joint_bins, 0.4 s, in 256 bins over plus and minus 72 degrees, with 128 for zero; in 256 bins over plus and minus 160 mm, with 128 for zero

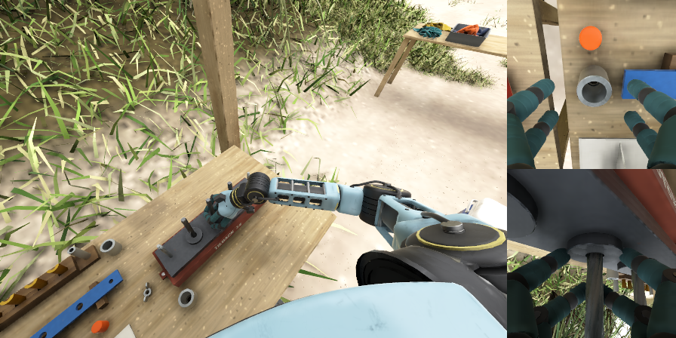R joints 34 40 -65 107 -123 43 73, 438 5 98, 25 66 -71, -94 34 -2, 46, tips 19 -28 131, 19 34 131, -19 7 126, -19 -8 126. L joints 109 109 -133 65 -85 65 -108, 196 711 79, -1 0 -100, 42 -91 0, 69, tips 19 42 131, 19 -43 131, -19 -43 132, -19 43 131. Torso joints 780. Base. Camera 124 -26 676, 59 -23 -77, -36 -93 0

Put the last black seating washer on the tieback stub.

128 128 128 129 128 129 128 171 128 114 128 128 142 128 128 153 133 128 106 132 134 121 107 121 141 117 124 81 128 116 128 128 139 128 128 138 128 128 117 128 128 128 128 128
